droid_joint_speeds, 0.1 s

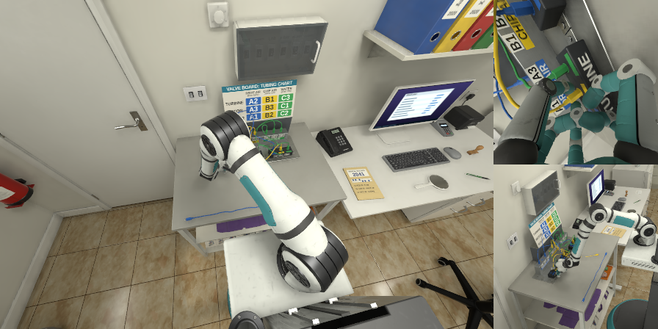R joints -30 58 101 -118 39 51, 688 200 896, 76 -21 -62, 9 97 -22, 27, tips 0 -17 146, 26 -8 108, 16 21 108, -12 17 147, 20 7 93. Torso joints 795. Base. Camera 15 174 1731, 58 -12 -81, -20 -98 0

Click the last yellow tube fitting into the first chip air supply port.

[-0.07, -0.23, 0.27, 0.08, -0.04, -0.13, 0.83, 0.000, 0.000, 0.000, 0.000, 0.000, 0.000, 0.000, 0.000, 0.000, 0.000, 0.000, 0.000, 0.000, 0.000, 0.000, 0.000, 0.000, 0.000, 0.00]
